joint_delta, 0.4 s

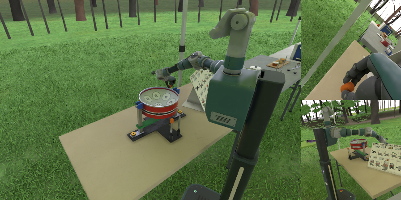R joints 84 43 -122 52 61 -82 123, 583 -539 87, -5 -25 -97, -19 -95 25, 11, tips 15 30 124, 24 56 125, 5 57 126, -10 41 57, -22 41 52. Torso joints 729. Base. Camera -30 781 822, 45 -73 -52, -85 -52 -1

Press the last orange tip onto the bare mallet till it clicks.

R630552504599492401452489t501522493i497489496m500489495r499501499l500501499 B500500500
